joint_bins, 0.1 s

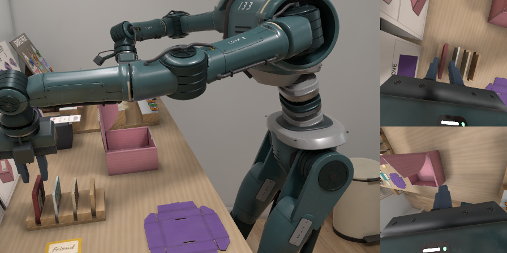R joints 77 59 -79 113 -77 69 -133, 417 -155 132, -1 50 -86, 4 -86 -50, 0. L joints 79 29 -68 31 -84 89 -89, 629 293 98, 1 -42 -91, -100 -2 0, 25. Torso joints 415. Base. Camera 441 1186 451, -14 -94 -30, -99 16 -5

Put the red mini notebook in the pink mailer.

128 128 128 128 128 128 128 1 126 126 128 125 128 126 125 59 128 128 128 128
